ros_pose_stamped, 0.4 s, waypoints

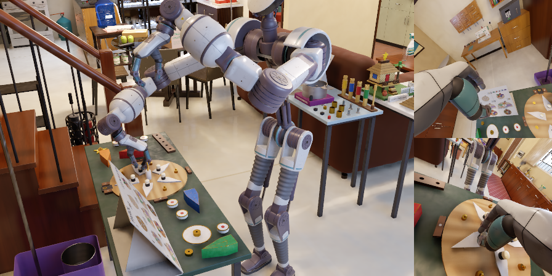R 606 -307 850, 0 -1 -100, -74 67 -1, 10, tips 22 43 153, 30 71 155, 5 76 155. L 693 7 1371, -1 0 -100, -100 0 1, 50, tips 22 -23 153, 30 -93 155, 6 -93 154. Camera 1435 1262 1819, -56 -70 -43, -77 64 -3
right_pose: {position: {x: 0.6058, y: -0.3069, z: 0.8501}, orientation: {x: 0.406, y: -0.914, z: 0.005, w: 0.001}}
right_gripper: {position: 0.0100}
right_thumb: {thumb_x: 0.0217, thumb_y: 0.0433, thumb_z: 0.1529}
right_index: {index_x: 0.0303, index_y: 0.0709, index_z: 0.1548}
right_middle: {middle_x: 0.0052, middle_y: 0.0765, middle_z: 0.1548}
left_pose: {position: {x: 0.6935, y: 0.0067, z: 1.3712}, orientation: {x: 0.707, y: -0.707, z: -0.001, w: 0.003}}
left_gripper: {position: 0.0501}
left_thumb: {thumb_x: 0.0216, thumb_y: -0.0228, thumb_z: 0.1530}
left_index: {index_x: 0.0296, index_y: -0.0932, index_z: 0.1547}
left_middle: {middle_x: 0.0061, middle_y: -0.0933, middle_z: 0.1543}

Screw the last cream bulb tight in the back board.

right_pose: {position: {x: 0.6041, y: -0.3051, z: 0.8494}, orientation: {x: -0.027, y: -1.000, z: 0.000, w: -0.005}}
right_gripper: {position: 0.0000}
right_thumb: {thumb_x: 0.0228, thumb_y: 0.0528, thumb_z: 0.1496}
right_index: {index_x: 0.0296, index_y: 0.0632, index_z: 0.1523}
right_middle: {middle_x: 0.0063, middle_y: 0.0704, middle_z: 0.1527}
left_pose: {position: {x: 0.6932, y: 0.0063, z: 1.3707}, orientation: {x: 0.707, y: -0.707, z: 0.000, w: 0.000}}
left_gripper: {position: 0.0507}
left_thumb: {thumb_x: 0.0216, thumb_y: -0.0223, thumb_z: 0.1536}
left_index: {index_x: 0.0297, index_y: -0.0939, index_z: 0.1539}
left_middle: {middle_x: 0.0060, middle_y: -0.0932, middle_z: 0.1549}
